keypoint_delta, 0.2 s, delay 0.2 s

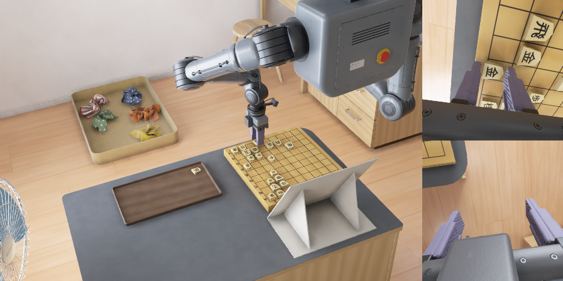R 342 1112 1888, -30 95 13, -41 -25 88, 94. L 98 1256 1703, 0 100 0, 42 0 -91, 35. Base. Camera 1305, -4 59 81, 100 7 0

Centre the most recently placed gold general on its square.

R500500500 L501507500502501497498500505 B500500500
